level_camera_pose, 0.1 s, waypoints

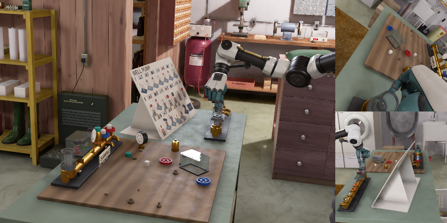R 226 462 1681, 0 100 0, -38 0 -93, 22, tips 17 21 124, 16 71 125, 6 45 63, -10 43 56, -22 42 51. Base. Camera 1482, 1 28 96, 100 -4 0
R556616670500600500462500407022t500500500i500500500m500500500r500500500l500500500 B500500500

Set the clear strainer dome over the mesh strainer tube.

R556618671500600500463500407007t501523494i503477493m500499501
